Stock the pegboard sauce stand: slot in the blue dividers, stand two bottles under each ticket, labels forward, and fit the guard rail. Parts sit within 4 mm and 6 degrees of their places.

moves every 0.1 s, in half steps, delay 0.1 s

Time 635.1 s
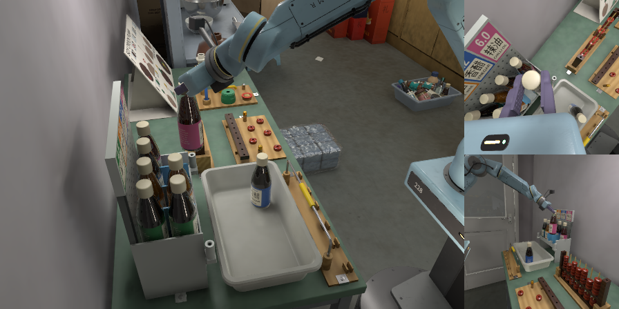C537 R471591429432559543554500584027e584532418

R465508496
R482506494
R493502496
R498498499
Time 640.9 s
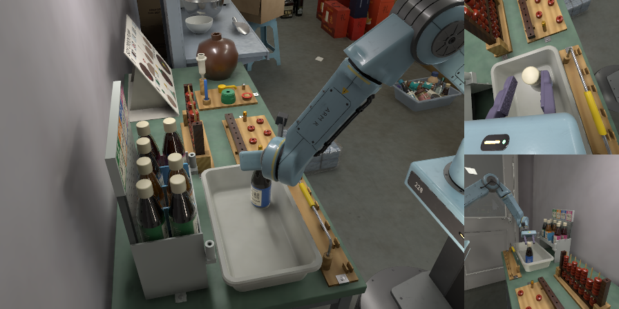C537 R518643431493558581600501508042e573548391

hold
hold
hold
R500500500500502500477
hold
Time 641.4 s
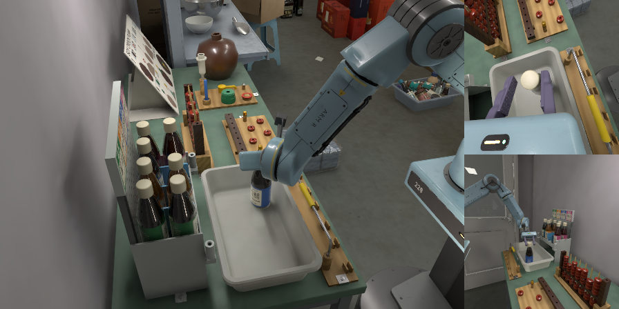C537 R518644432493558581600501508042e572549392

hold
hold
hold
hold
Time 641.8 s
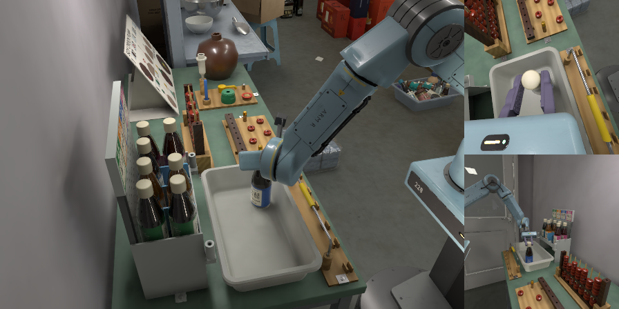C537 R518644432494558581600501507027e572549392

R500494500500498500500
R500486500
R500474500500494500500
R498464499500488500500
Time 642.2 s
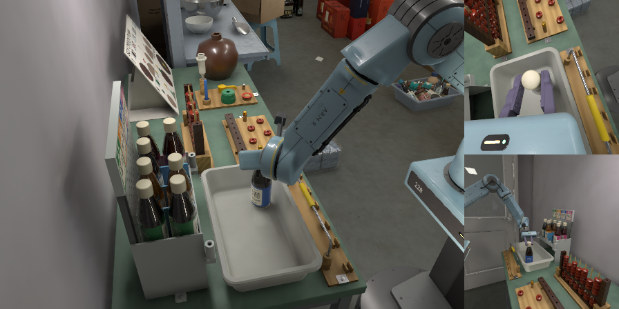C537 R518642432493558581600501508027e573548392

R498454499500480500500
R497450498502472501500
R497450498502468501500
R495454497500466500500e542454527
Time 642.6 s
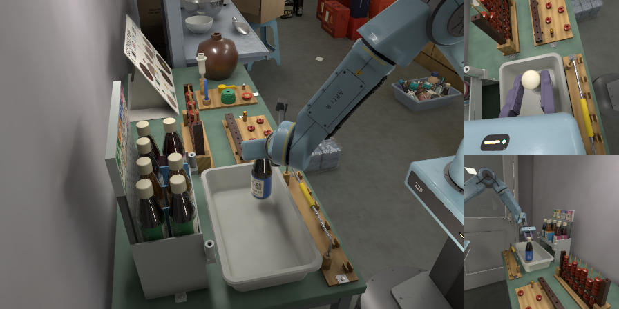C537 R518633432481558579597500523027e580540394

R494458499500462500500
R496458500500462500500
R498458496500462500500
R497458498500462500500
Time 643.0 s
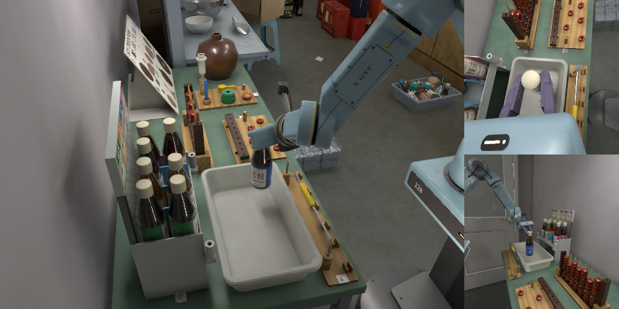C537 R517625432463558572589500545027e589531400

R497456498500462500500
R495456497500462500500
R496458495500462500500
R498458496499462502500
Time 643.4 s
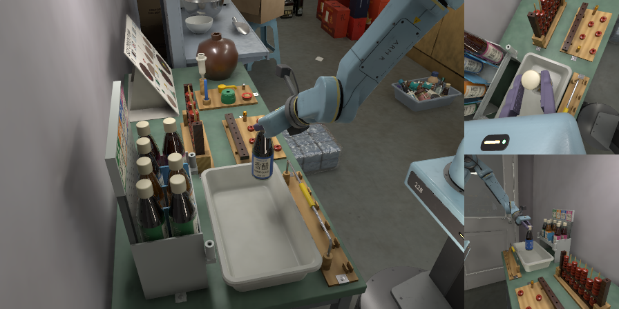C537 R516615431442559557570500572027e599523406

R498458496501464503500
R498458496502462501500
R496458495500462500500
R494458494500462500500
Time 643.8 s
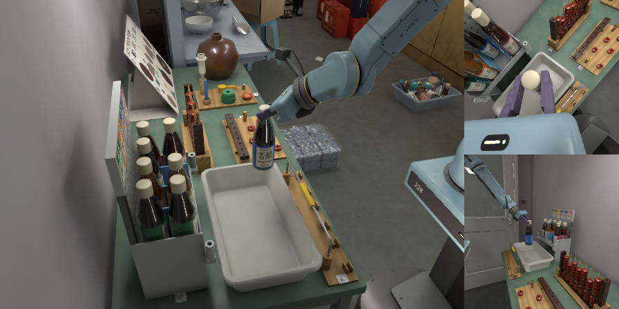C537 R515606430428558538546500589027e609517413

R491464492500464500500
R485472491500466500500
R483478490500466500500
R481484489502470501500
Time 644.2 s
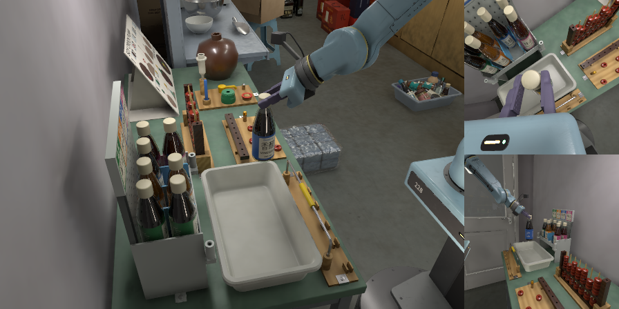C537 R513598428421559516520500598027e615514420

R478488490502472501500
R476492486500472500500
R473492486499472502500
R471492485499472502500
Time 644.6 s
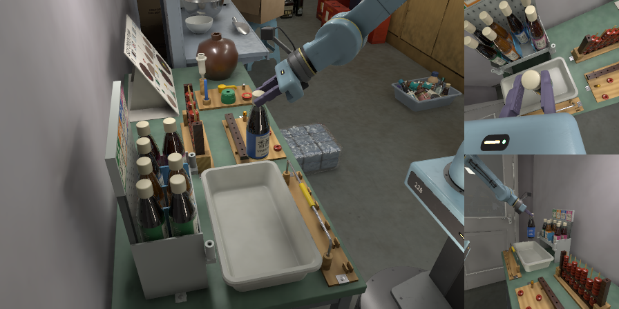C537 R508596426419559499498500600027e614515431

R468492483500468500500
R465492481500464500500
R463492480499462502500
R463490480499462502500
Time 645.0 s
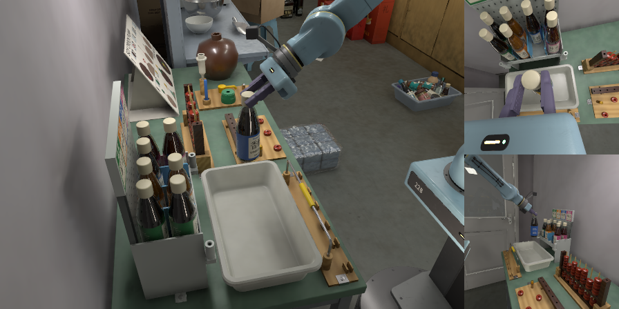C537 R501595422422559479474500597027e609521448

R464490479500462500500e461556574
R466492480500462500500e456558562
R466492480497462501500e453562556
R466492482497462501500
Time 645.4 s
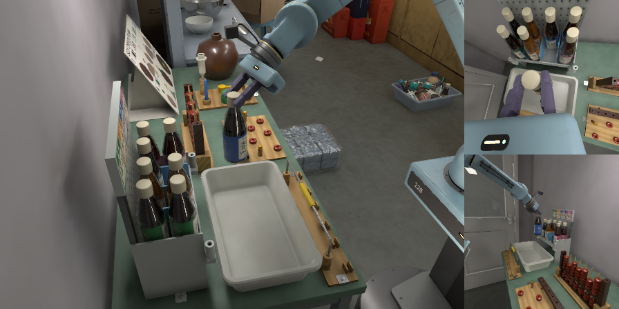C537 R493593418431559458448499585027e601533464

R466492480500460500500
R466492480500462500500
R466492480500464500500
R463492480500464500500
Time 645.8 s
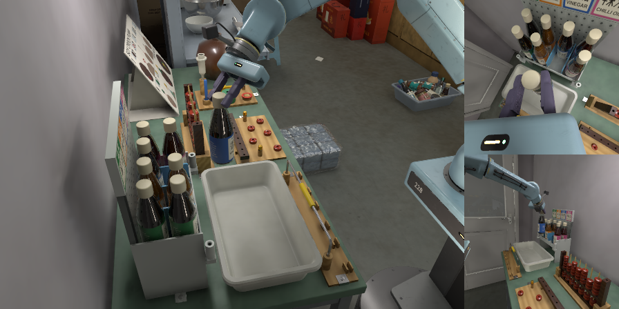C537 R486592414446560440425500567027e589547472

R456494481499468502500
R448496481499474502500
R440500483500482500500
R437504484500490500500
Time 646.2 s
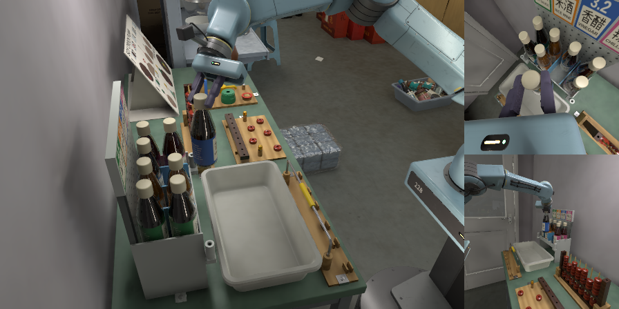C537 R476591410463560429411499546027e574560466

R449506488
R463508492
R477506496497500501500
R488504497
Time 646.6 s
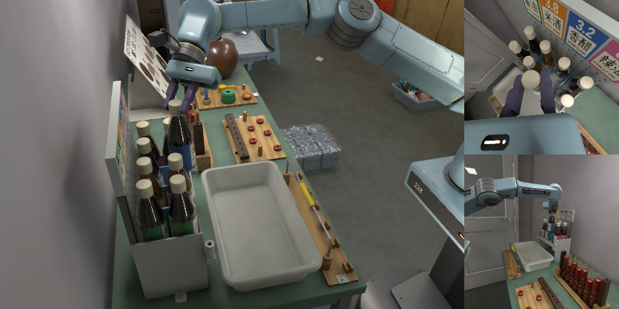C537 R465593407466560428409499542027e563569455

R497502501500500500500
hold
hold
hold
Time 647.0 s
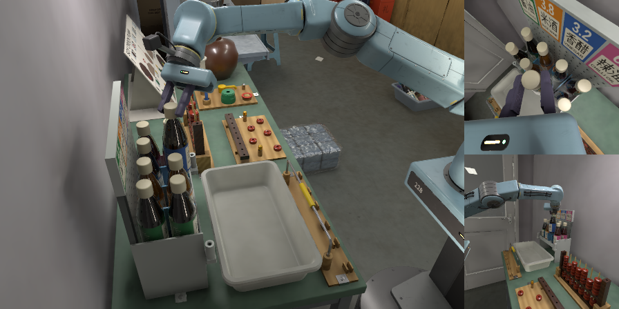C537 R463594407466560427409499542027e562571453

R497504501
R495512501
R493528500e493522508
R495542501498502499500
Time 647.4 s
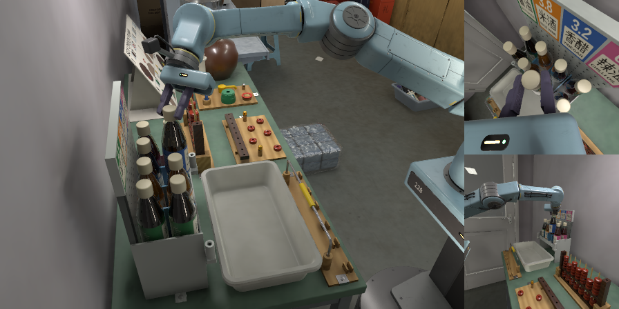C537 R462596407466560427409499542027e561572453

R497556501
R498560499
R500552500
R502538501
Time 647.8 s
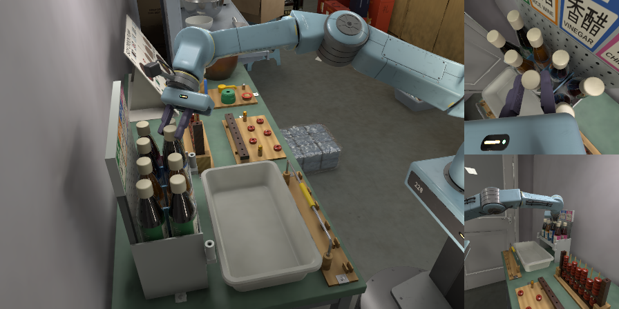C537 R461609407466559427409500543027e560577456

R502522501
R500510500
hold
hold
R500498500
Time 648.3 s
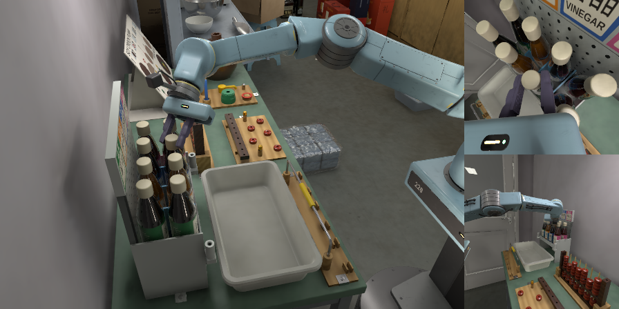C537 R461613407466559427410500543027e560580458

hold
hold
hold
R500500500500500500515
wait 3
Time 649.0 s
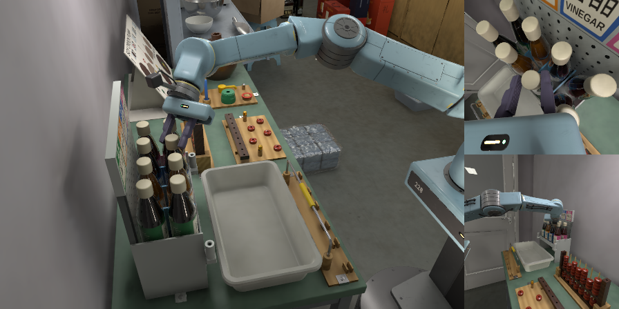C537 R461613407466559427410500543038e560580458

hold
R500498504
R501494510
R503484518
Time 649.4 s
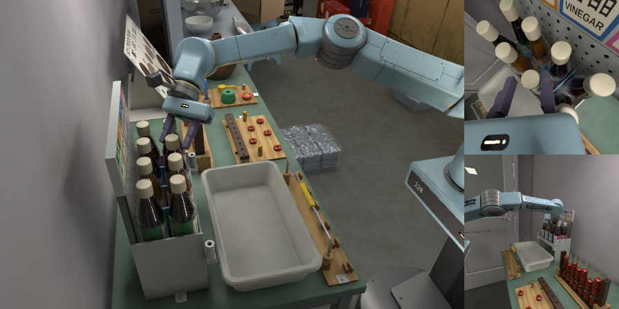C537 R461613407466559427409500543042e560580458

R512474523
R527468530502498504500
R541468533504494509500
R560472528505492512500
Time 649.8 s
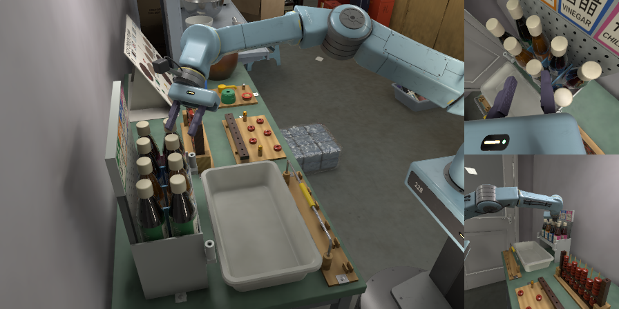C537 R465607413465560428409497542042e563576461

R577486520507490516500
R586504511509486519500e570468574
R590520509512484523500e570482574
R593532508513484526500
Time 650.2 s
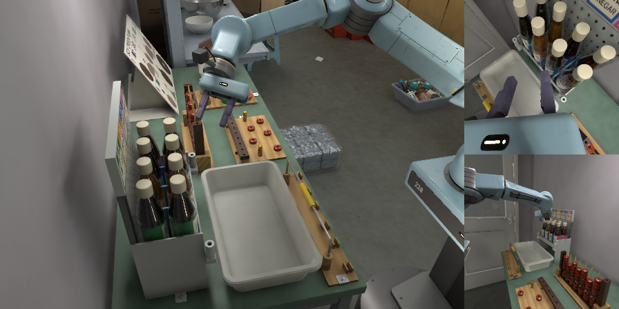C537 R480605417464559428407485535042e577567476

R595538505513484526500
R593544504512482523500
R590550505512482523500
R590550505514484524500e558510548
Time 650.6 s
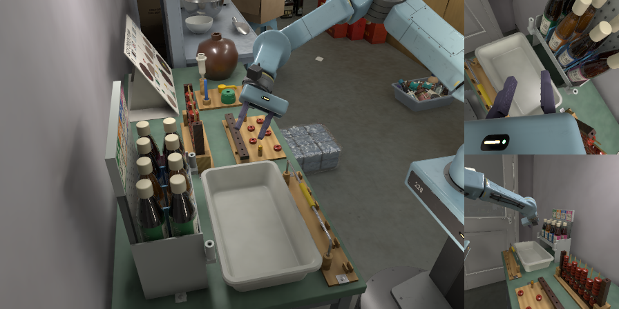C537 R503614418460558429410462519042e592564490

R590548505514484524500
R592548506514484524500
R591546507513484522500
R590542505513484522500
